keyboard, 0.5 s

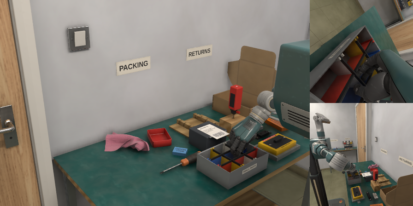R 320 657 1099, -19 96 21, -73 1 -69, 14, tips 14 33 124, 21 61 126, 5 62 126, -10 40 66, -21 39 59. Base. Camera 721, 0 38 92, 100 0 0

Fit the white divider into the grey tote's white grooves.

> a7 r76 w23 z6 thumb 0 -1 0
